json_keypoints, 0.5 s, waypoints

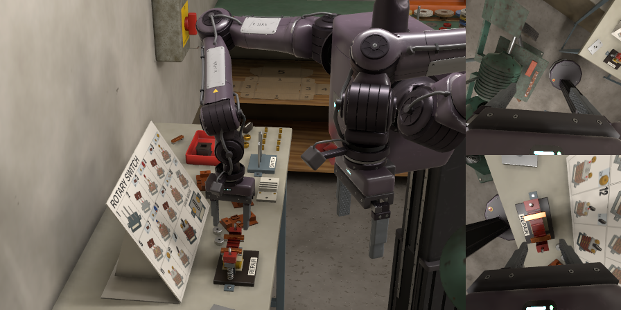R 346 -162 118, 0 0 -100, 87 -50 0, 64. L 286 388 445, 0 0 -100, 0 -100 0, 110. Base. Camera 713 1215 1068, -23 -85 -47, -96 27 -2
{"right": {"points": [345.6, -162.0, 238.5, 309.2, -140.7, 118.5, 382.3, -183.0, 118.5]}, "left": {"points": [285.9, 388.7, 565.2, 285.7, 323.3, 445.4, 285.6, 453.3, 445.0]}, "base": [0.0, 0.0, 0.000]}

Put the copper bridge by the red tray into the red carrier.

{"right": {"points": [309.6, -318.4, 249.4, 290.8, -280.2, 129.5, 329.0, -355.5, 129.2]}, "left": {"points": [285.2, 386.0, 566.2, 285.1, 320.8, 446.3, 285.0, 450.8, 446.2]}, "base": [-0.1, -0.2, 0.000]}
